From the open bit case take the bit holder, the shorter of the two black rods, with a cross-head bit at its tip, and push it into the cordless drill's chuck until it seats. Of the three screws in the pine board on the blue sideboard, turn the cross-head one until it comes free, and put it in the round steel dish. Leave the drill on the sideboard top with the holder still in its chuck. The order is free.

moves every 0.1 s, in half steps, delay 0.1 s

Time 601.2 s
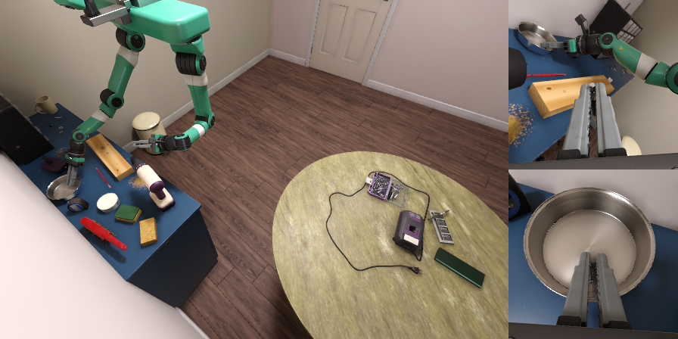C552 R269740418472567431408500538007e323675504 L361694442403519517499432573005e438696486

R502508503
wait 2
R502504503502500499515
hold
R502502503
hold
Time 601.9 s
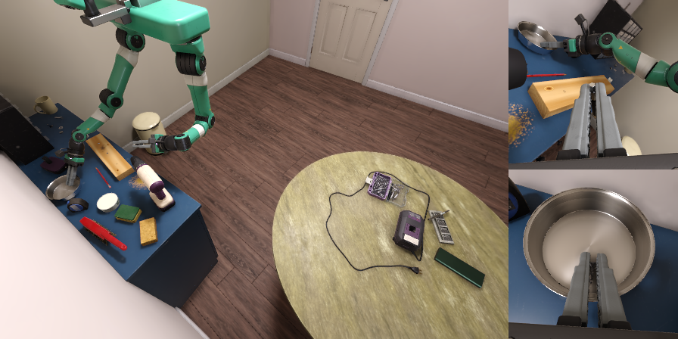C552 R268740418472567431408500539011e322675503 L361694441403519517499432573005e438696486

hold
R501498502
R501492502
R501480502
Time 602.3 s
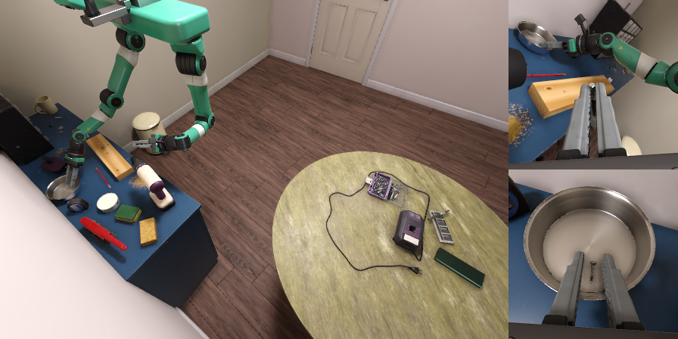C552 R269740418472567432408500539022e322675503 L361694442403519517499432573005e438696486

R502462503
R507444509
R516432520
R526426533
